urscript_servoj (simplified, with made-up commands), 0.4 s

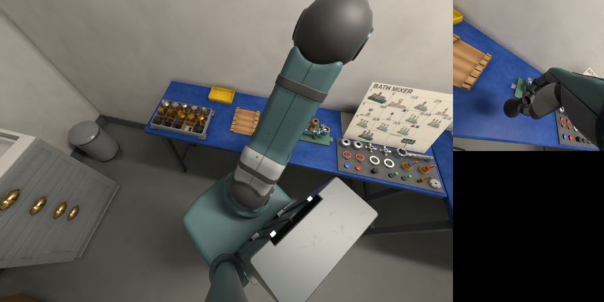R joints 71 22 144 -24 -1, 203 -370 162, -1 -1 -100, 34 -94 0, 17, tips 15 30 124, 21 62 125, 4 61 125. Torso joints 703. Base. Head -38 62. Camera -9 133 856, 37 -29 -88, -62 -79 0
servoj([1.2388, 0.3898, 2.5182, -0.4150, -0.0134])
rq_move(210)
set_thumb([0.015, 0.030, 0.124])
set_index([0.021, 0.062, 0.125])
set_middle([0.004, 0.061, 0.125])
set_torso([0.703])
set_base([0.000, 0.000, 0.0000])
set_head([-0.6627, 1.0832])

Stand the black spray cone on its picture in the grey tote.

servoj([0.9674, 0.3897, 2.5161, -0.4058, -0.0029])
rq_move(249)
set_thumb([0.016, 0.044, 0.120])
set_index([0.020, 0.053, 0.122])
set_middle([0.005, 0.056, 0.123])
set_base([0.000, 0.000, 0.0001])
set_head([-0.6646, 1.0832])
